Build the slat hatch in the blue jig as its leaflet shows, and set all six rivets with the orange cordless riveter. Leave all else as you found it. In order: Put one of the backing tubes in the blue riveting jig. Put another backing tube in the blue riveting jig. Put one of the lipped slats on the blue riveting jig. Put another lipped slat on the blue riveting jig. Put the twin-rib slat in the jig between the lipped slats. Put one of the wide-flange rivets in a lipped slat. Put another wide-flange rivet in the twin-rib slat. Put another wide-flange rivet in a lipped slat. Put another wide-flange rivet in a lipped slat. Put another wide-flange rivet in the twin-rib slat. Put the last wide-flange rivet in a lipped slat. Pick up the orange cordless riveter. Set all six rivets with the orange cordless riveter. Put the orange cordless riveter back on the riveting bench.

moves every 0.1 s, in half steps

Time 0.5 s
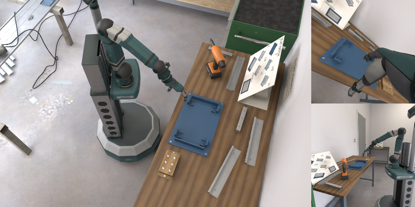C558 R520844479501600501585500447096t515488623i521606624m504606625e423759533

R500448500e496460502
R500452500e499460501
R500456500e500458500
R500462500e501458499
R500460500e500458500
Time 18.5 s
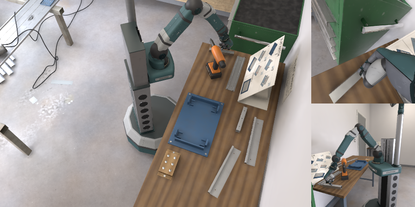C558 R610878601472595511596527510000t521544580i518544623m506544574e544754567

Ri499503501
R497506497i499505501
Ri499505502
Ri499506502
R497506500i498507503
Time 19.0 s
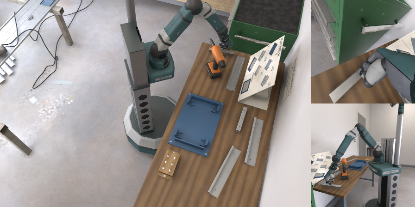C558 R610878601472595511596527510000t521544580i518545623m506544574e544754566

R499506507500498500500i499506502
R502504516500496500500
R505506518i498507502
R505508518499496501500
R503510517
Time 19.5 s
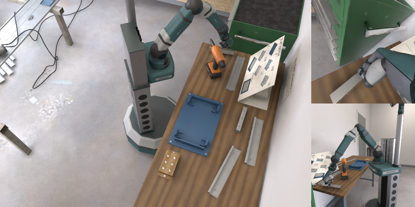C558 R611878605471595509595527513000t521544580i518545624m506544574e544755568

R503514517500498500500
R503516517500498500500i498507502
R503510517500496500500i499503501
R503504517i500501500
R503500517500498500500i500498500
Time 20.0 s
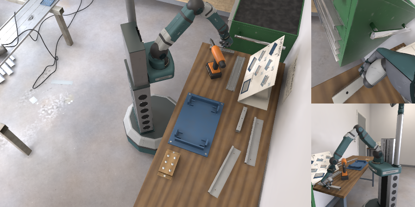C558 R612881610471595509595528515000t521544580i517550625m506544574e547758571

R503484511
R500466506
R500452503
R501448501
R500452500
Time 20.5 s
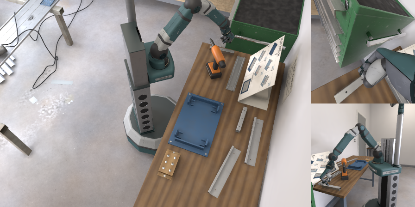C558 R612870611471595509595528516000t521544580i517547624m506544574e542754569

R500460500
R500472500
R500484500
R500492500
hold
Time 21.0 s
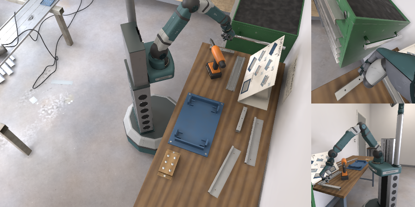C558 R612864611471595509595528516000t521544580i517547624m506544574e539751568

hold
hold
R507524496
R514548488500502500500
R515562487500504500500
R512562487
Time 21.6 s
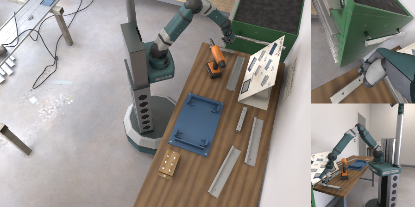C558 R614873609471595509595528514000t521544580i517547624m506544574e544755569

R505556491501502499500
R501544493
R497526489500502500500
R494508480500502500500
R494500478500504500500
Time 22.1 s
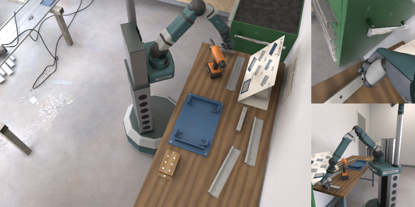C558 R614883606471595509595528512000t521544580i517547624m506544574e549759570

R494500478
R492500479500504500500
R494498480
R497486486
R498470493
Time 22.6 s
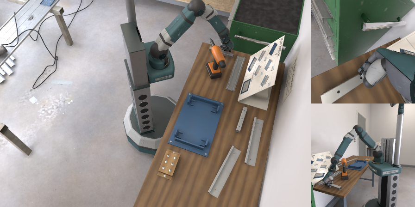C558 R613882601472595510596527510000t521544580i517547624m506544574e547757567

R499450499
R501436501
R501442501500500500500
R500458500
R500474500
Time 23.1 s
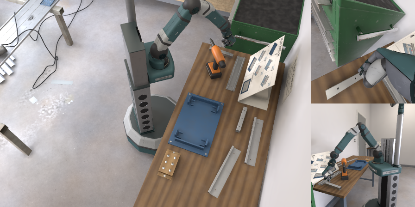C558 R613869601472595510596527510000t521544580i517547624m506544574e540750564

R500484500
R500492500
hold
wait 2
Rt500500507i499510503m500500504
Rt498492529i498522504m499502520
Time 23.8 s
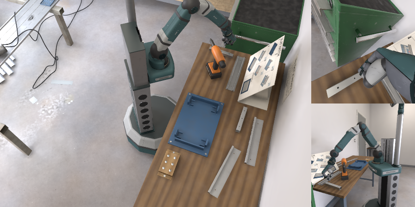C558 R613866601472595510596527510000t521544581i517548625m506544575e539750564

Rt495468543i503543503m499523542
Rt495449535i504548498m500555545
Rt496454518i506539497m500554531
Rt498470502i503520497m501537511
Rt499487498i504511497m501517500
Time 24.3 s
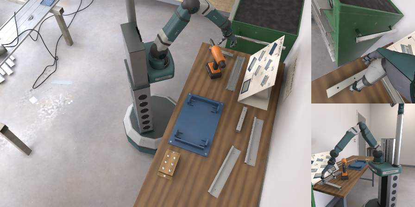C558 R613866601472595510596527510090t515494625i521601626m505597626e539750564

Rt500494498m501510499
hold
Ri501503499
Rt500499500
Rt500506501i500497500m500496500
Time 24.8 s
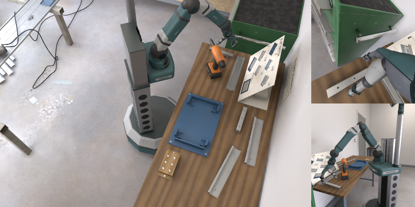C558 R613866601472595510596527510096t515487623i524605624m506606625e539750564

R501502501502510507500t500518502i500488501m500487500
R502504504502522516500t500517501i500488500
R500508506502532524500t500513500i500492499m500487500
R500510506501540528500t500511500i500492499m500488500
R503508506499546530500i500488500m500488500
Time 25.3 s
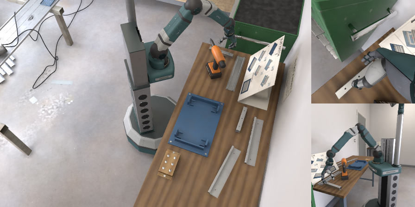C558 R612867603458588521588545485065t515509624i524589625m506587625e543753566

R502506504497548530500i500498500m500499500
R500506503494548530500t500511499i500497500m500498500
R500504503492546529500t500499500i500499500m500499500
R500502500489546526500t500507500i500493500m500493500
R499500499487548526500t500498500i500498500m500498500
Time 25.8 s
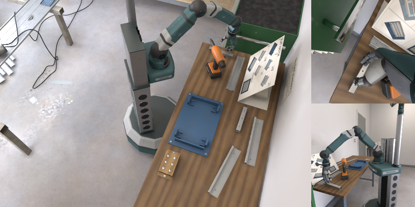C558 R612868604450578537557562447050t515516624i524582625m506581625e550760569

R499498499484548526500t500505500i500498500m500498500
R497498497482546525500t500497500i500498500m500498500
R496496496479546522500m500498500
R496494496477546522500
R496494493474544522500
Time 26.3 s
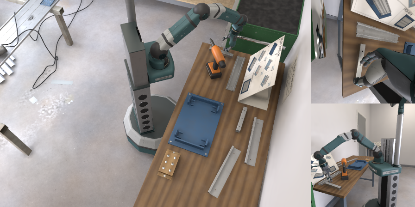C558 R611866603452575545512557419050t515514624i524579625m506580625e556767571

R494492492472544521500
R494488489471542519500
R494486489468542519500
R493488490467540518500
R491486489465536517500
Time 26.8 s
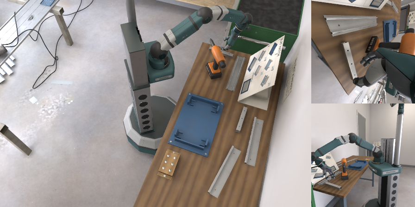C558 R609863600456580541469529409050t515514624i524579625m506580625e561776574

R491486489471528514500
R495490490480518509500
R497494494486512506500
R497496497492508503500
R499498499
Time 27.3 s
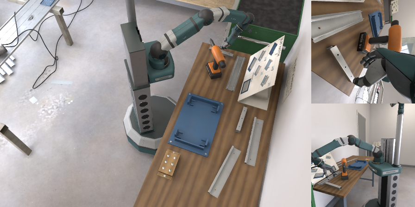C558 R608861598456583534455513412050t515514624i524579625m506580625e564781575

R500498500499500501500
hold
hold
hold
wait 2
R499526499
